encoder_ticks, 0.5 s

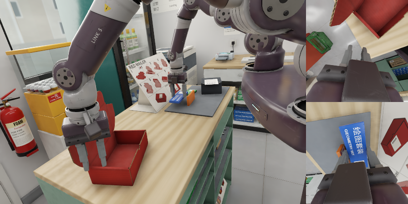R joints 35 51 -2 107 -1 24 -108, 401 -425 68, 0 -1 -100, 96 -28 0, 57. L joints 5 51 -7 89 0 41 -65, 559 227 146, 8 1 -100, -86 -50 -7, 30. Torso joints 783. Base. Camera 304 557 432, 23 -90 -37, -97 -19 -14
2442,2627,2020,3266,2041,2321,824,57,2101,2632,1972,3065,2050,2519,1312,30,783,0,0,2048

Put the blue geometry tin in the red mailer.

2269,2543,2025,3316,2054,2348,940,48,2102,2632,1972,3066,2051,2518,1311,30,783,0,0,2048
